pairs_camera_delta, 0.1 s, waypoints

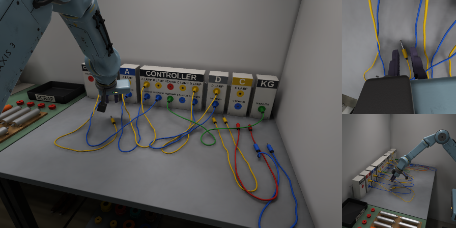R -230 -52 789, -16 53 83, 96 -11 25, 21. Base. Camera 1238, 1 -88 -47

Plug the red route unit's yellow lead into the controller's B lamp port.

position x=+18 y=+37 z=-36 rotation rx=+0.3 ry=-8.2 rz=-5.0 | base forward=+0 left=+0 turn_left=+0.0
